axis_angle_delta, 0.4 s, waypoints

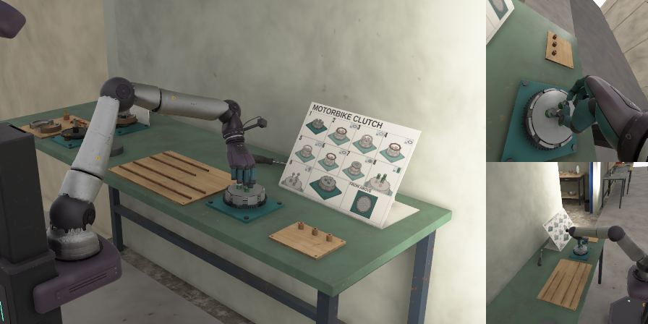R 562 -145 65, 0 0 -100, -42 -91 0, 4, tips 17 33 105, 18 60 106, 6 44 72, -10 40 64, -21 39 58. Base. Camera -635 -1314 787, 66 66 -36, 70 -71 0

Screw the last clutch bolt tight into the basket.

position: 0.1 -0.2 0.0; rotation: 0.00 0.00 1.00 58.8; gripper: 0.2; thumb: 0.0 0.0 0.1; index: 0.0 -0.1 0.1; middle: 0.0 0.0 0.1; ring: 0.0 0.0 0.2; little: 0.0 0.0 0.1
base: 0.0 0.0 0.0
